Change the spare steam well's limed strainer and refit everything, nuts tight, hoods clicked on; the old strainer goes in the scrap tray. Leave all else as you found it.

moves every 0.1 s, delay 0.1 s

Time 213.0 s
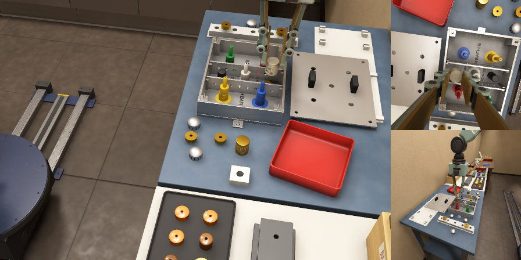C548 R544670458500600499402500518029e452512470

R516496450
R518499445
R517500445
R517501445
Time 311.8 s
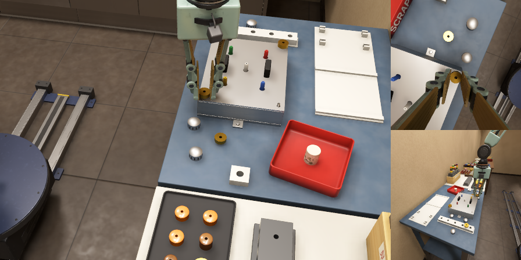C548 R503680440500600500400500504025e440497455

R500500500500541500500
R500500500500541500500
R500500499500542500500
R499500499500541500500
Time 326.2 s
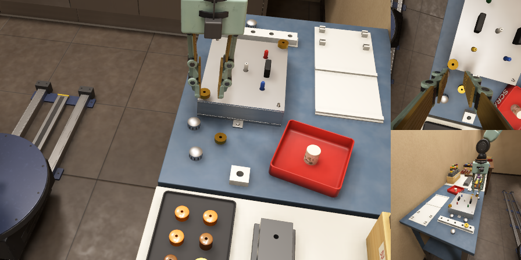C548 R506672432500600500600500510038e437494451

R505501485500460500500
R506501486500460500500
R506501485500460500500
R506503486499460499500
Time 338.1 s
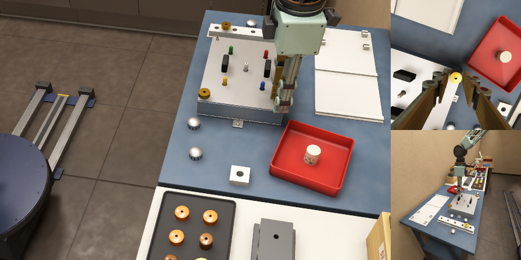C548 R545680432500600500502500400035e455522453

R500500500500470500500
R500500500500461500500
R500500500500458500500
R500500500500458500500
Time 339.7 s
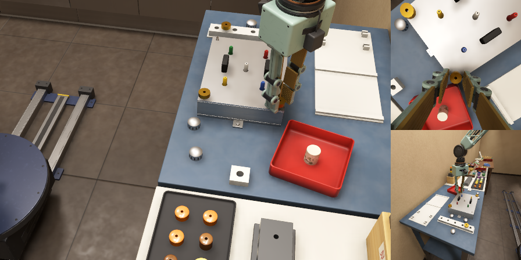C548 R545680432500600500575500566035e455522453

R500500500500458500500
R500500500500458500500
R500500500500458500500
R500500500500458500500
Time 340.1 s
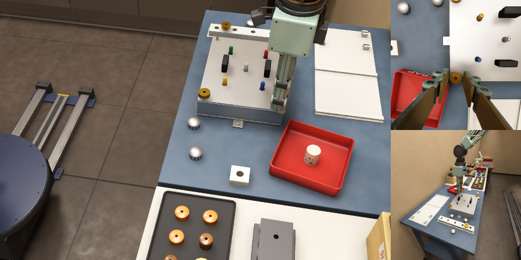C548 R545680432500600500523500597035e455522453

R500500500500459500500
R500500500500459500500
R500500500500458500500
R500500500500458500500
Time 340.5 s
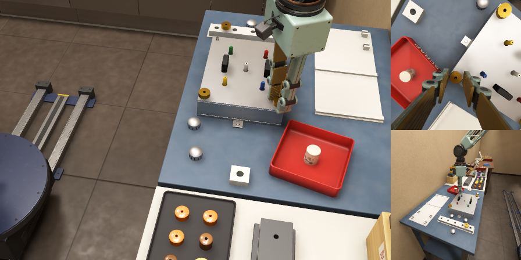C548 R545680432500600500464500593035e455522453

R500500500500458500500
R500500500500458500500
R500500500500459500500
R500500500500459500500
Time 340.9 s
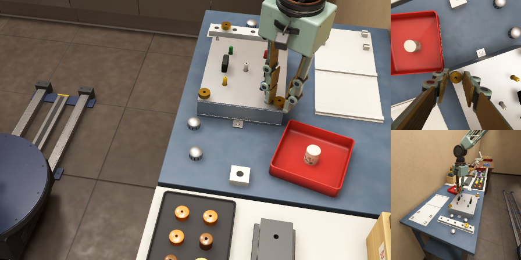C548 R545680432500600500416500555035e455522453

R500500500500458500500
R500500500500461500479
R500500500500475500500
hold
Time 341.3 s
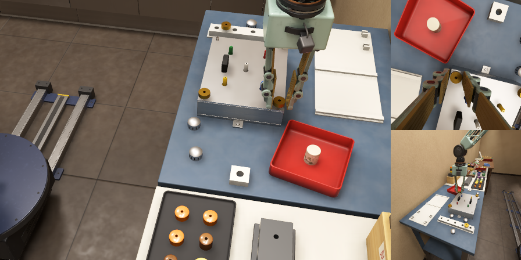C548 R545680432500600500400500499027e455522453

hold
R500500500500503500500
R500500500500517500500
R500500500500533500500
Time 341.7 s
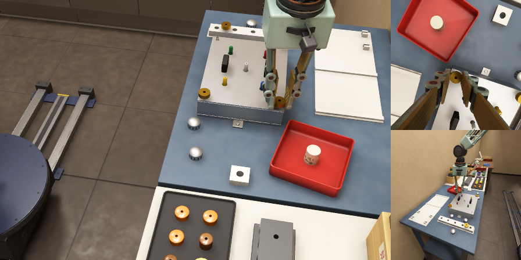C548 R545680432500600500400500502027e455522453

R500500500500541500500
R500500500500542500500
R500500500500542500500
R500500500500541500500
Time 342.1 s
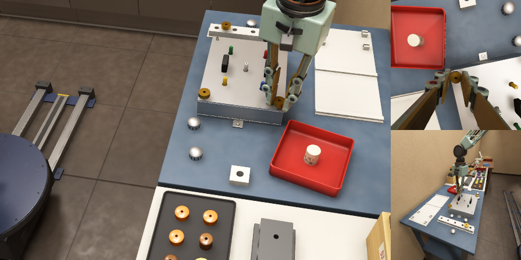C548 R545680432500600500418500557027e455522453

R500500500500541500500
R500500500500542500500
R500500500500542500500
R500500500500542500500
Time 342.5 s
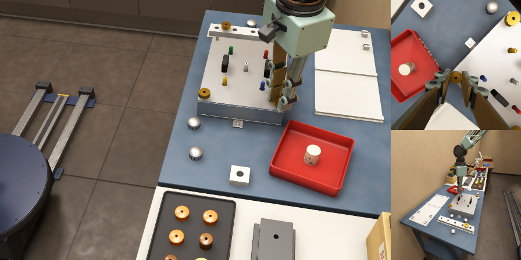C548 R545680432500600500465500594027e455522453

R500500500500542500500
R500500500500542500500
R500500500500541500500
R500500500500541500500
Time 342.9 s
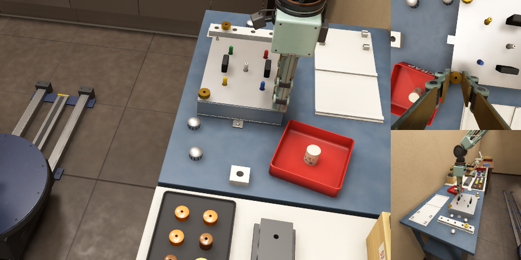C548 R545680432500600500525500597027e455522453

R500500500500542500500
R500500500500542500500
R500500500500542500500
R500500500500542500500
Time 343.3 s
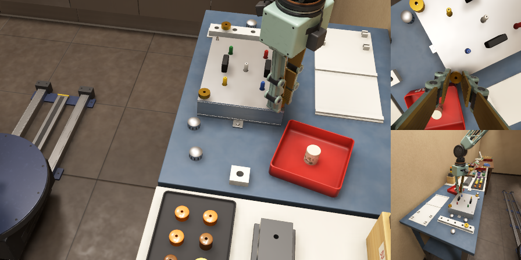C548 R545680432500600500576500565027e455522453

R500500500500542500500
R500500500500542500500
R500500500500542500500
R500500500500541500500
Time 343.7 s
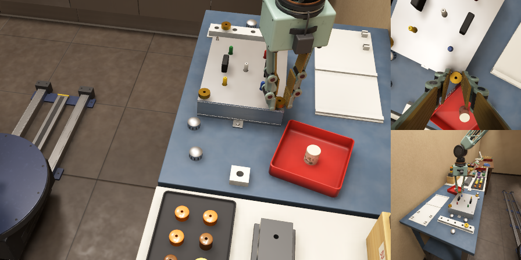C548 R545680432500600500600500509027e455522453

R500500500500541500500
R500500500500542500500
R500500500500542500500
R500500500500542500500
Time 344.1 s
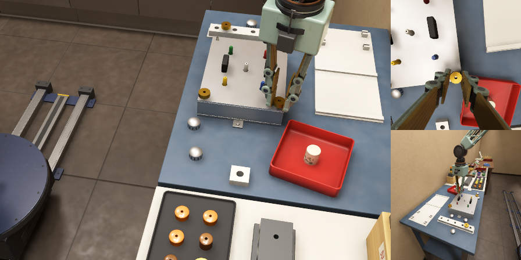C548 R545680432500600500587500450027e455522453

R500500500500542500500
R500500500500542500500
R500500500500542500500
R501500500500541500500
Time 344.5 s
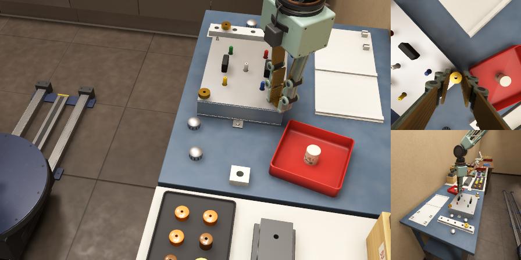C548 R545680432500600500542500409027e455522453

R501500500500536500500
R501500500500521500500
hold
R500500500500501500500
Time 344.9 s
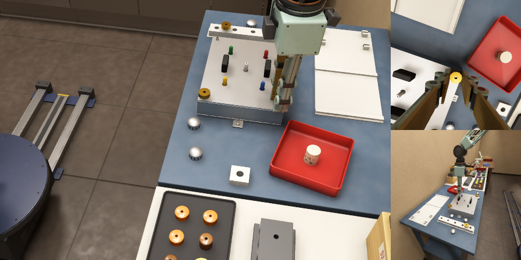C548 R545680432500600500502500400027e455522453

hold
hold
R500500500500499500510
R500500500500500500508
hold
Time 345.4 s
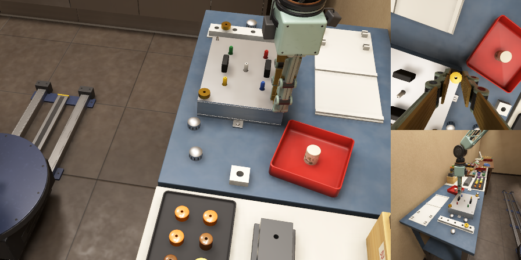C548 R545680432500600500502500400032e455522453

hold
R500500500500494500500
R500500500500479500500
R500500500500465500500
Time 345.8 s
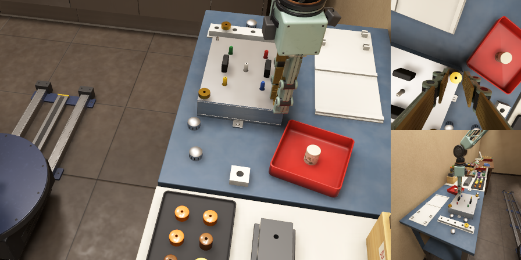C548 R545680432500600500508500400035e455522453

R500500500500459500500
R500500500500458500500
R500500500500458500500
R500500500500458500500
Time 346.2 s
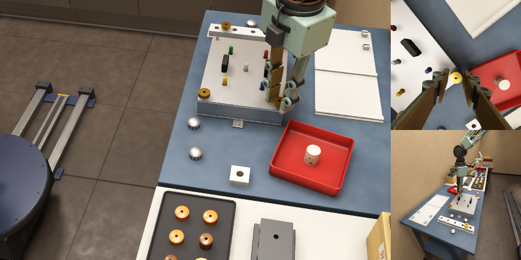C548 R545680432500600500568500426035e455522453

R500500500500458500500
R500500500500458500500
R500500500500458500500
R500500500500459500500
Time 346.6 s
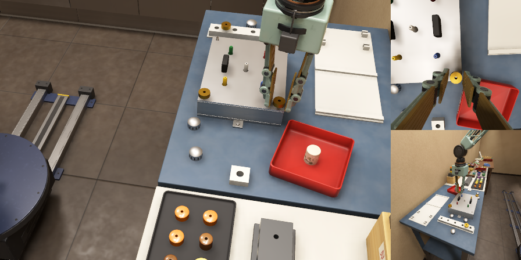C548 R545680432500600500596500472035e455522453

R501500500500459500500
R501500500500458500500
R500500500500458501500
R499500500500459501500
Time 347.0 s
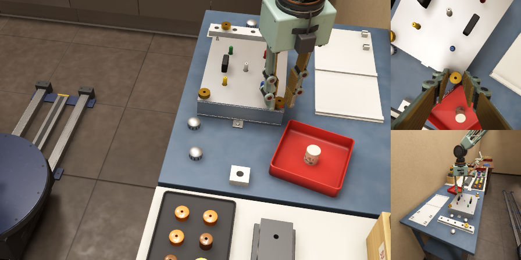C548 R545680432500600500595500532035e455522453

R500500500500458500500
R500500500500458500500
R500500500500459500500
R500500500500458500500
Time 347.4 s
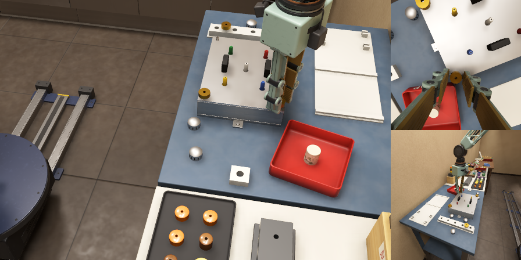C548 R545680432500600500559500580035e455522453

R500500500500458500500
R500500500500458500500
R500501500500459500500
R500500500500459500500
